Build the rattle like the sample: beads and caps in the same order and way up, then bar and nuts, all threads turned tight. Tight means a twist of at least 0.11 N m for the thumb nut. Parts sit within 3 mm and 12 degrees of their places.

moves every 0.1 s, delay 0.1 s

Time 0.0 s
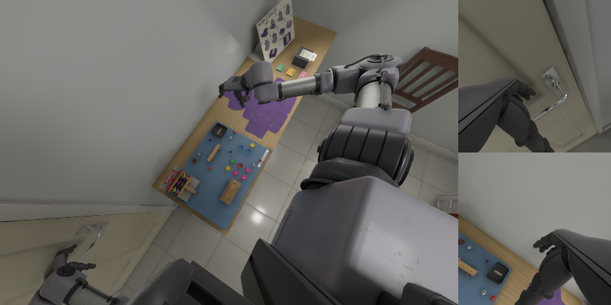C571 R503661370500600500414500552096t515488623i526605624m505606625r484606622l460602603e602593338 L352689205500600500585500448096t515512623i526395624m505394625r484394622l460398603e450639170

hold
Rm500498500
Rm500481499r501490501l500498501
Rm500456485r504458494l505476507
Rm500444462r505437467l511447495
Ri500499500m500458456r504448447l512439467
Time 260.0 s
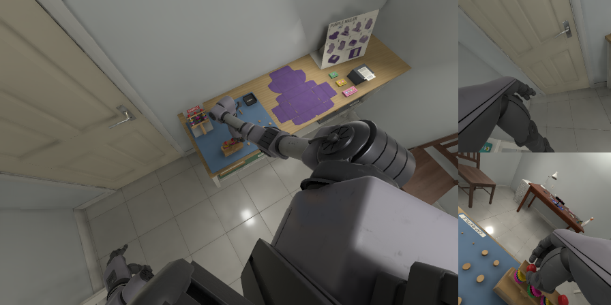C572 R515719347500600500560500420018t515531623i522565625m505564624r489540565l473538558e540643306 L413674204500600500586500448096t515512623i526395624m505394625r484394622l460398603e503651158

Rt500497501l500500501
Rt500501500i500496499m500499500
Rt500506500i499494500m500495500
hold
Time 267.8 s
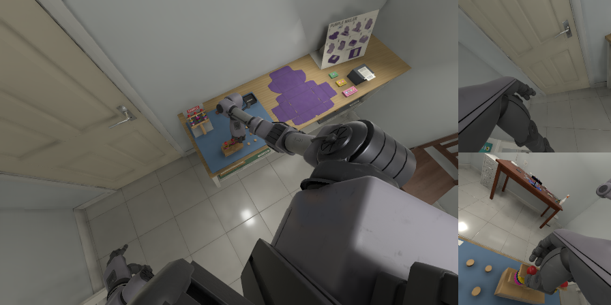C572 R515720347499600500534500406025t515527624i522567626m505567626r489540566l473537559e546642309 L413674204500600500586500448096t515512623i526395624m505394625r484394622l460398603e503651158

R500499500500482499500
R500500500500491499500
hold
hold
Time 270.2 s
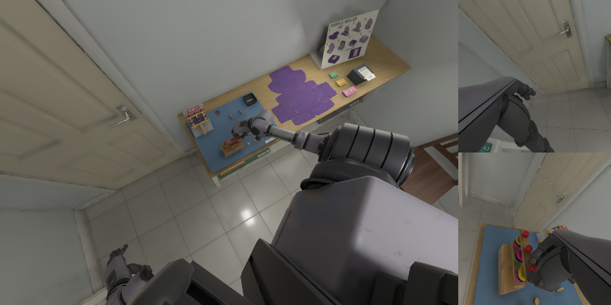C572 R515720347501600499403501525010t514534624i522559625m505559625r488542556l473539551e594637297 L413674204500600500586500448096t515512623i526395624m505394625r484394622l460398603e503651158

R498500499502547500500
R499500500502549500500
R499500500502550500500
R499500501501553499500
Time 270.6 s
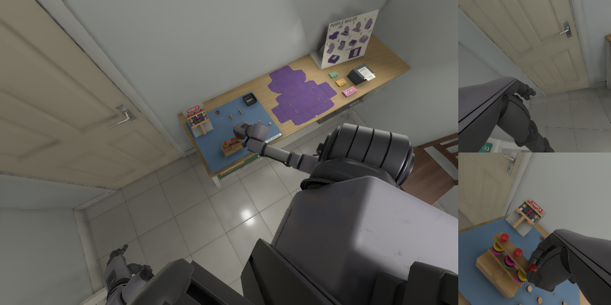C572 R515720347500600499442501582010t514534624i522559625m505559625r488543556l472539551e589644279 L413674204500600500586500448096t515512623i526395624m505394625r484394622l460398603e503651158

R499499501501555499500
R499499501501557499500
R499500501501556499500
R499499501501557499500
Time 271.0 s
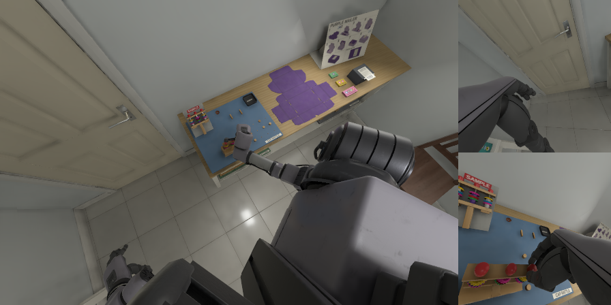C572 R515720347499600499519501598010t514534624i522559625m505559625r488543556l472539551e573650271 L413674204500600500586500448096t515512623i526395624m505394625r484394622l460398603e503651158

R500499501501556499500
R500499500500556498500
R500499501499556498500
R500499501499556499500
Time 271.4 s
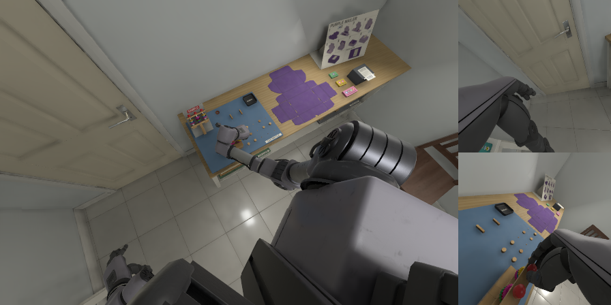C572 R515720347499600500585501552010t514534624i522559625m505559625r488543556l472539551e553652277 L413674204500600500586500448096t515512623i526395624m505394625r484394622l460398603e503651158

R501499501500554499500
R501499500499548499500
R500499500499539499500
R500499500499528499500
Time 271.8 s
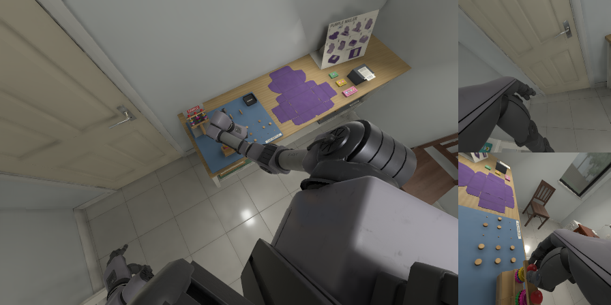C572 R515720347500600501597501474010t514534624i522559625m505559625r488543556l472539551e539647294 L413674204500600500586500448096t515512623i526395624m505394625r484394622l460398603e503651158

R500499500499519499500
R500499500499509500500t503511497i499494498m500497499l500501500
hold
R501499500500500500500
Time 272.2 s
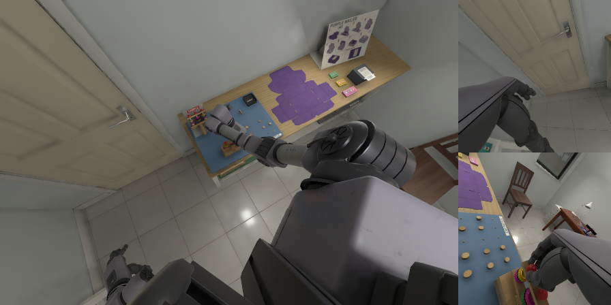C572 R515720347500600500591500458011t515534624i522559625m505559625r488543556l472540551e538646297 L413674204500600500586500448096t515512623i526395624m505394625r484394622l460398603e503651158

hold
R500500500t502508498i500495499m500497499
Rt500502500i500499500m500499500
R500499500500498500500t500499500i500501500m500501500
R500500500500493500500
R500500500500487500500t500499500i500501500m500501500
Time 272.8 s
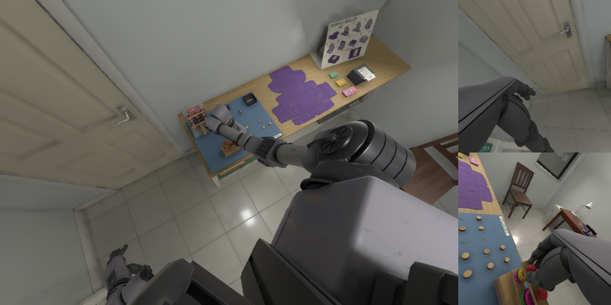C572 R515720347500600500591500459013t515532624i522560626m505560625r488543556l472540551e538646297 L413674204500600500586500448096t515512623i526395624m505394625r484394622l460398603e503651158

R500500500500476500500i500501500m500501500
R500500500500465500500t500497500i500503500m500504500
R499500499500455500500t500496500i500504500m500504500
R499500499500447500500m500504500
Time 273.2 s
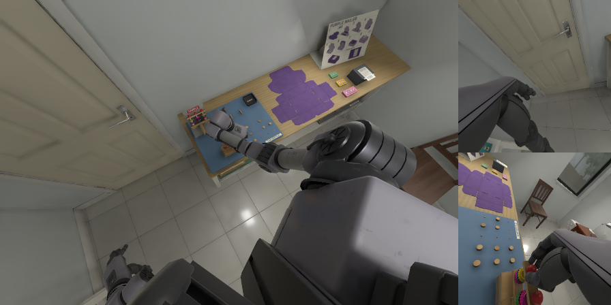C572 R515719347500600499600500500018t515530624i522563625m505563625r488543556l472540551e542649287 L413674204500600500586500448096t515512623i526395624m505394625r484394622l460398603e503651158

R500500499501444500500i500503500r500498505l500498504
R500500499501443500500r500497506l501497505
R500500499501444501500m500501500r500498508l501498506
R500500500500442501500l500499505
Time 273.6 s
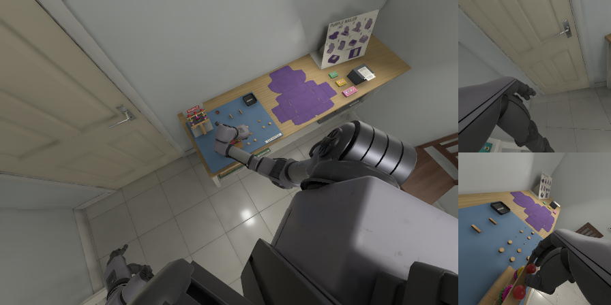C572 R514719347501600499576500565023t515528624i522566625m505566625r488541560l473538554e553652276 L413674204500600500586500448096t515512623i526395624m505394625r484394622l460398603e503651158

R501499500500444501500r500500504
R500499500501444501500
R500499499501443501500
R500499499500444501500
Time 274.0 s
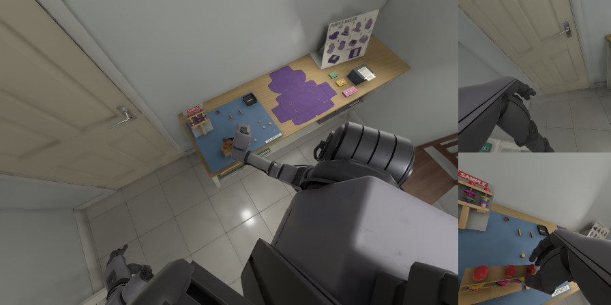C572 R515719347501600500502500600024t515527624i522566625m505566625r489540565l473537559e574650271 L413674204500600500586500448096t515512623i526395624m505394625r484394622l460398603e503651158

R500499500499446501500
R500499500499448502500
R501499500500449502500
R501499501500452501500
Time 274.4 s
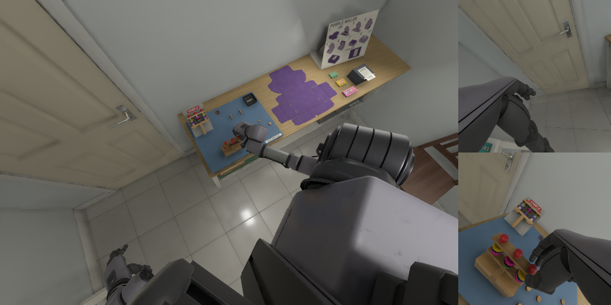C572 R515719346501600500430501571024t515527624i522566625m505566625r489540566l473537559e590644280 L413674204500600500586500448096t515512623i526395624m505394625r484394622l460398603e503651158

R500500501499453500500
R500500501498452500500
R500499501498451501500
R500498500498448501500
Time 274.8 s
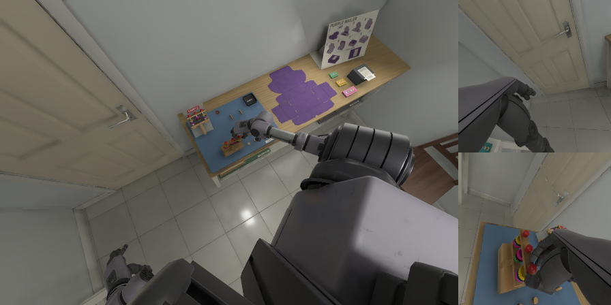C572 R515720347502600501400502507024t515527624i522566625m505566625r489540566l473537559e594637298 L413674204500600500586500448096t515512623i526395624m505394625r484394622l460398603e503651158

R499498501498444501500
R499499501498443500500
R499499500499443500500
R499500499499444500500
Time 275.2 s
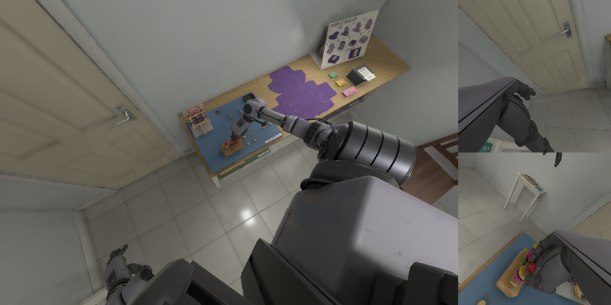C572 R515720347500600501426501433023t515527624i522566625m505565625r489540566l473537559e579637310 L413674204500600500586500448096t515512623i526395624m505394625r484394622l460398603e503651158

R499500500499444499500
R499499501499445498500
R499499500499446498500
R498499499499453498500
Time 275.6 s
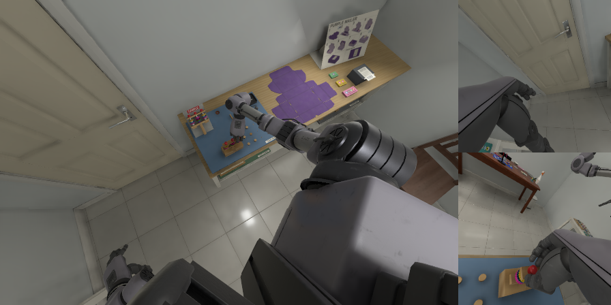C572 R516720347499600501509501400024t515527624i522566625m505566625r489540566l473537559e549641310 L413674204500600500586500448096t515512623i526395624m505394625r484394622l460398603e503651158

R499499500500463498500
R500499500500473499500
R499499500500482499500
R500500500500491499500
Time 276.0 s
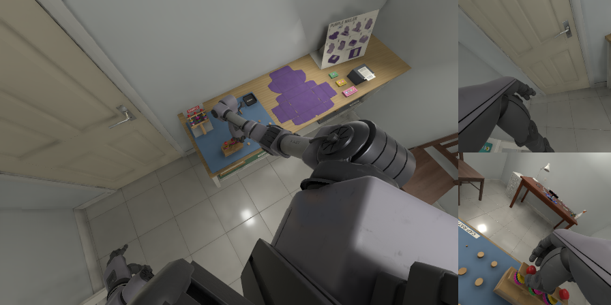C572 R515720347499600500554500416024t515527624i522566625m505566625r489540566l473537559e542643307 L413674204500600500586500448096t515512623i526395624m505394625r484394622l460398603e503651158

hold
R500500500
hold
hold
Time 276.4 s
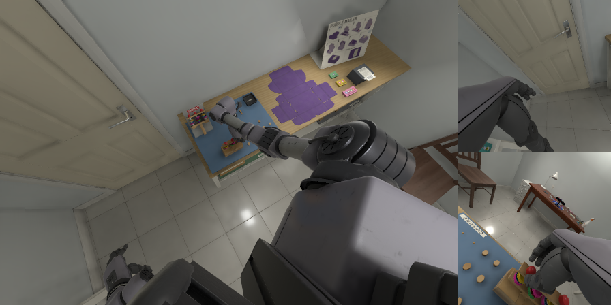C572 R515720347500600500560500420024t515527624i522566625m505566625r489540566l473537559e540643306 L413674204500600500586500448096t515512623i526395624m505394625r484394622l460398603e503651158

Rt500501500i500499500
Rt500505500i500495500m500496500
Ri499494500
R500500500500502500500t500505500i499494500m500495500
R500500500500508500500t500502500i500498500m500498500
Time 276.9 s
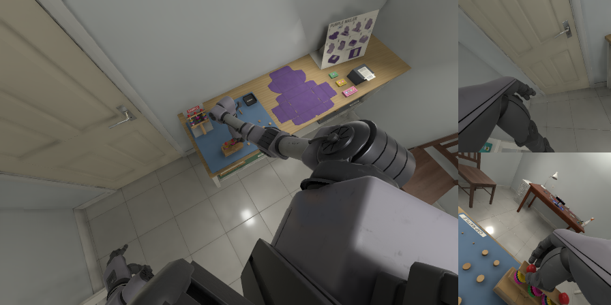C572 R515720347500600500560500420016t515531625i522562626m505563625r489540566l473537559e540643306 L413674204500600500586500448096t515512623i526395624m505394625r484394622l460398603e503651158

R501500500500516500500t501508498i500496499m500497499
R501500500500527500500t502516494i499493497m500495497r500500497l500500498
R501500500500537500500t502513496m500496498
R501500499500545500500t502513495m500496498r500500497l500500497
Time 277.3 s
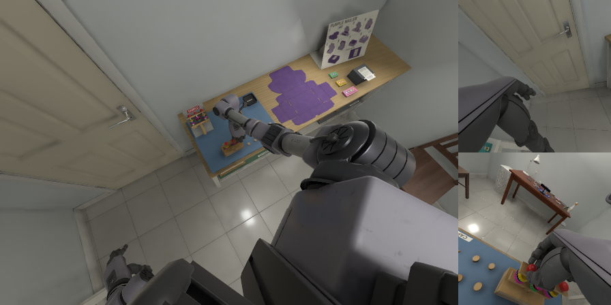C572 R515720347501600500525500403011t514534624i522560625m505560624r489540563l473538558e547641310 L413674204500600500586500448096t515512623i526395624m505394625r484394622l460398603e503651158

R501500499500552501500t503515495i499492497m500495498r500500497
R501500499500555501500t503518493i499490496m500494497l500500498
R501500499500556501500t503521492i499489496m500492497r500500497l500500498
R500499499500556501500i499489496r500501497l500500498
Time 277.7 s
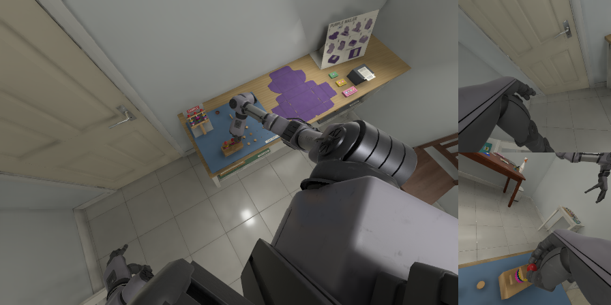C572 R515720347501600501459501409010t514535623i522560625m505559624r489540561l473538555e563640312 L413674204500600500586500448096t515512623i526395624m505394625r484394622l460398603e502651158

R500499498500557501500t504522492i499488496m500491497l500501498
R499500499500557501500r500501497l500501498
R499500499500555502500t504520492m500492496r500501498l500501498
R500500499501553501500t504519493i499489496m500493497l500501498
